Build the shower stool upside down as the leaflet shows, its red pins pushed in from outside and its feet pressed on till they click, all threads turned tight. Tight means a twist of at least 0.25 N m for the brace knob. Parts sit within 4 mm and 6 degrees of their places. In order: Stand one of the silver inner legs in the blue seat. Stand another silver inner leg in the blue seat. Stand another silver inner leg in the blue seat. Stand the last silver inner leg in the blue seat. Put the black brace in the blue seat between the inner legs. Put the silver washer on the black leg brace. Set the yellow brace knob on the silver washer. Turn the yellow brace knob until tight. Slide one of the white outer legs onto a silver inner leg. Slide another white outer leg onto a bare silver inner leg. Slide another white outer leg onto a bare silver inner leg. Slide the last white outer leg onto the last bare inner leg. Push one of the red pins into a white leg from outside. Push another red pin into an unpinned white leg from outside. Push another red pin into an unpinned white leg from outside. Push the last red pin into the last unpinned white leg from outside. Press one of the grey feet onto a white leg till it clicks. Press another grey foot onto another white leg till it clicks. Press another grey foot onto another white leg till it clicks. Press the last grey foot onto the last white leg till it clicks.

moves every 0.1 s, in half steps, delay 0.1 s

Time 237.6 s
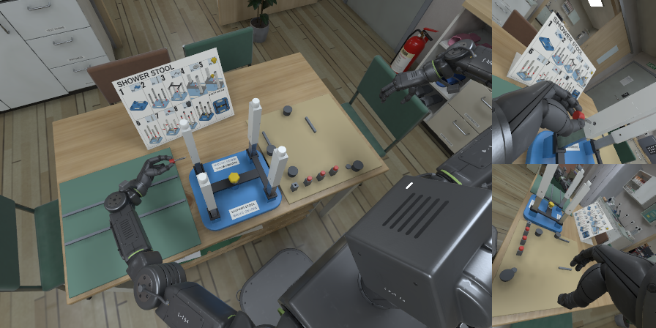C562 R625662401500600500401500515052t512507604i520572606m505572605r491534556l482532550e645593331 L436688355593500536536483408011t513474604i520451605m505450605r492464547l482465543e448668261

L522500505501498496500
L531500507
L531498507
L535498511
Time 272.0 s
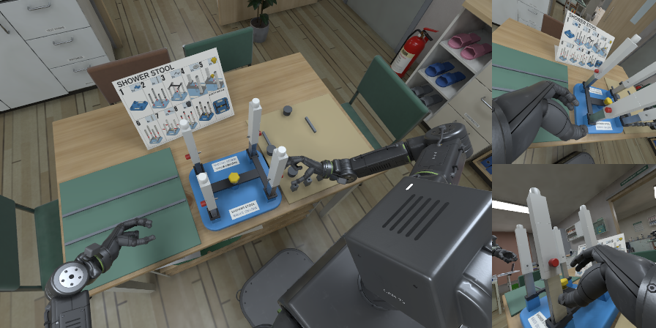C562 R536698348417538458444448564052t512507605i520571605m505571606r492534555l482533550e642648349 L434673294586543526544461419036t513485604i519437606m505436605r492466555l482467550e440644196

R483524512530492463500
R486524514532492461500
R489522517533490462500
R490522518532490464500
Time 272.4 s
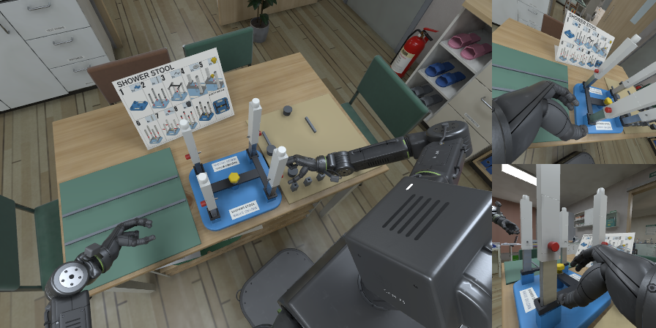C562 R534704350431562463429452552052t512507605i520571605m505571606r492534555l482533550e642647350 L434673294586544526544461419036t513485604i519437606m505436605r492466555l482467550e440644196

R494520521533490465500
R497520523533490465500
R501518524533490465500
R505516525533488465500
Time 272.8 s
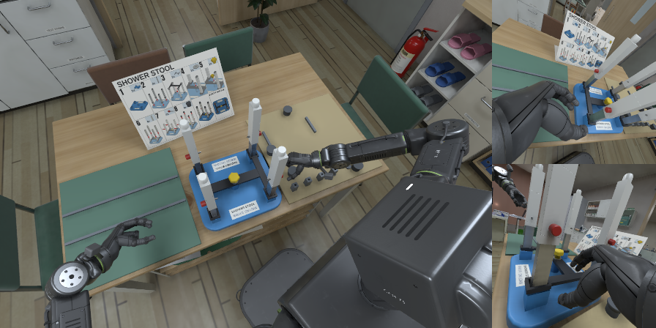C562 R533708355448581474417459538052t512507605i520571605m505571606r492534555l482533550e640647351 L434673294586544526544461419036t513485604i519437606m505436605r492466555l482467550e440644196

R510516526531486466500
R513514529531484466500
R520514529529482464500
R527514530528480466500
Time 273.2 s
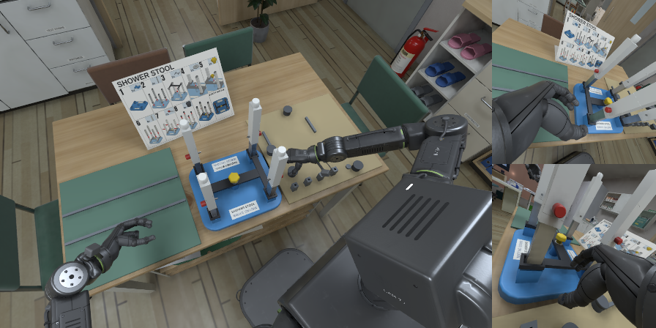C562 R536711360468594486407472523052t512507605i520571605m505571606r492534555l482533550e638644354 L434673294586544526544461419036t513485604i519437606m505436605r492466555l482467550e440644196

R536514529526478465500
R544516528522476466500
R549518525518474465500
R545522518511476470500
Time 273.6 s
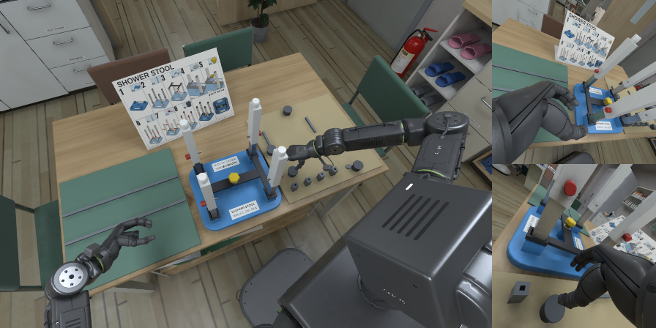C562 R543715366489599497401489507052t512507605i520571605m505571606r492534555l482533550e638643354 L434673294586544526544461419036t513485604i519437606m505436605r492466555l482467550e440644196

R532524511508482478500
R519520505504490485500
R510512500
hold
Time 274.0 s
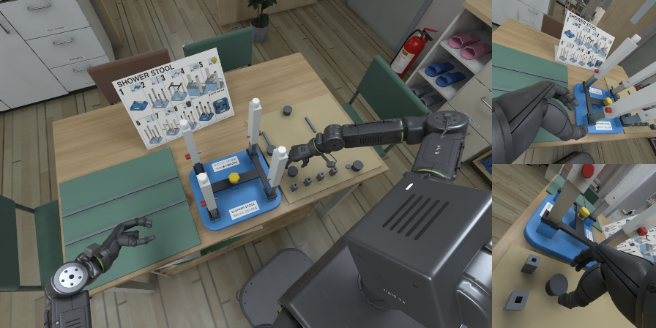C562 R548718367500600500400500499052t512507605i520571605m505571606r492534555l482533550e637643355 L434673294586544526544461419036t513485604i519437606m505436605r492466555l482467550e440644196

hold
hold
hold
R500514500502498501500
R500530500
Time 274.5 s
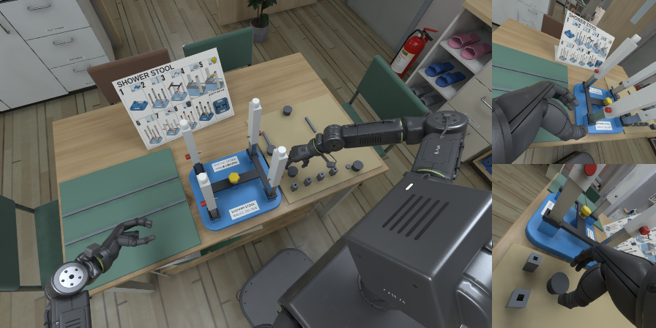C562 R548719367500600500400500499052t512507605i520571605m505571606r492534555l482533550e637643355 L434673294586544526544461419036t513485604i519437606m505436605r492466555l482467550e440644196

R501546498
R501550498t501502500i500498500m500497500
R501544498t501505500i500496500m500495500
R501534498500500500500i500496500m500495500
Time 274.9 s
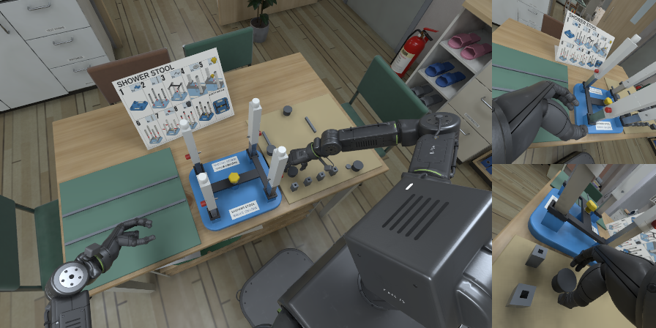C562 R548727367500600500400500498048t513509605i520570605m505569606r492534555l482533550e635647356 L434673294586544526544461419036t513485604i519437606m505436605r492466555l482467550e440644196

R501518498t500504500i500495500m501494500
R501510498t500504500i500495500m501494500
Rt500504500i500495500m500494500
Rt500504500i500495500m500494500
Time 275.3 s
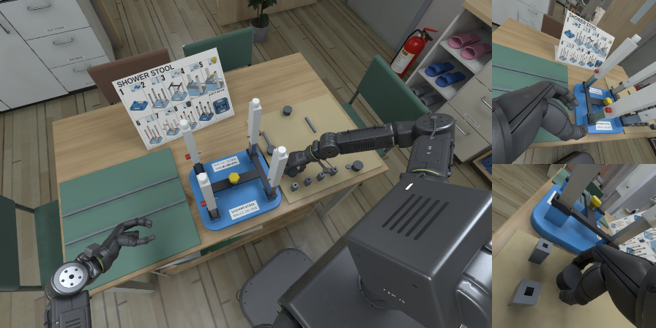C562 R548730367500600500400500498036t513514605i520564606m506562606r492534555l482533550e634648356 L434673294586544526544461419036t513485604i519437606m505436605r492466555l482467550e440644196

Rt500504500i500494500m500494500
Rt500504500i500494500m500494500
Rt500499500i500494500m500499499
Rt500505499i500498499m500497498
